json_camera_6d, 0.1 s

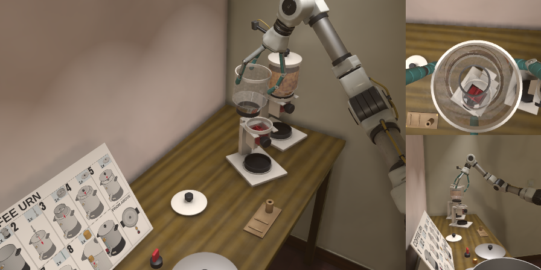R 168 -183 1376, -34 65 68, 83 -14 54, 119, tips 0 -63 199, 61 35 199, -55 34 200. Base. Camera 986, -1 -83 -56
{"arm": {"position": [0.168, -0.183, 1.376], "rotation": [-0.445, -0.751, 0.488, 0.829, -0.138, 0.542], "gripper": 0.119, "thumb": [0.000, -0.063, 0.199], "index": [0.061, 0.035, 0.199], "middle": [-0.055, 0.034, 0.200]}, "base": [0.000, 0.000, 0.000]}

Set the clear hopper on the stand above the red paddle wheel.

{"arm": {"position": [0.198, -0.168, 1.378], "rotation": [-0.427, -0.754, 0.499, 0.840, -0.127, 0.527], "gripper": 0.104, "thumb": [0.000, -0.050, 0.199], "index": [0.043, 0.021, 0.200], "middle": [-0.040, 0.025, 0.200]}, "base": [0.000, 0.000, 0.000]}
